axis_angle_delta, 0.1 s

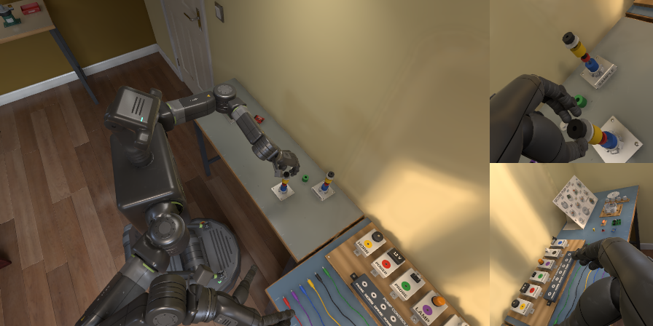R 206 -463 1321, 79 29 -54, 32 -95 -4, 96, tips 15 -12 123, 21 106 124, 4 106 125, -13 107 122, -28 104 102. L 488 -36 1007, 0 -1 -100, -100 7 0, 27, tips 16 -26 125, 24 -68 125, 6 -68 125, -10 -40 61, -22 -40 56. Base. Camera 126 -534 1962, 19 53 -83, 94 -34 -1

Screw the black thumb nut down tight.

right position: 0.0 0.0 0.0; rotation: 0.88 0.45 0.17 0.1
left position: 0.0 0.0 0.0; rotation: 0.01 0.01 1.00 31.0; gripper: 2.8; thumb: 0.0 0.0 0.0; index: -0.1 0.0 0.0; middle: 0.0 0.0 0.0; ring: 0.0 0.0 0.4; little: 0.0 0.0 0.2
base: 0.0 0.0 0.0
